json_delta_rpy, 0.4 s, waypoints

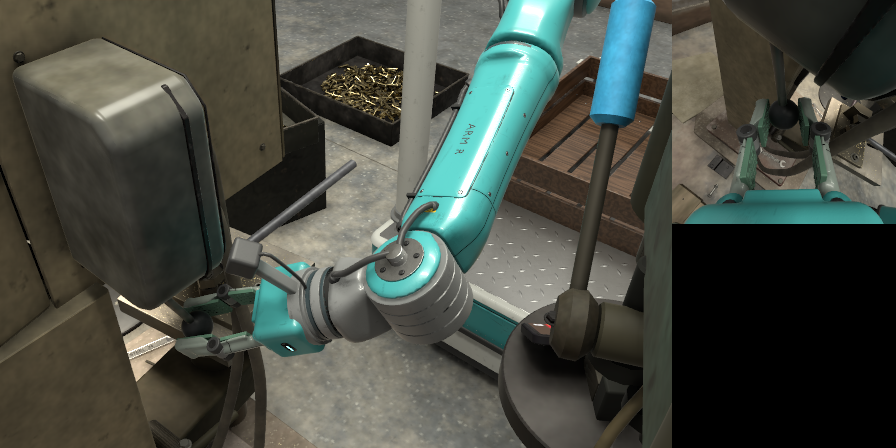R 979 -49 616, 40 -80 -43, -77 -56 32, 29. Camera 1237 355 1116, -59 -51 -63, -65 76 -1

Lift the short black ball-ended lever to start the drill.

{"arm": {"position": {"x": -9.5, "y": -0.4, "z": 5.9}, "rotation": {"roll": -3.3, "pitch": 5.5, "yaw": 1.3}, "grip": 0.00}}
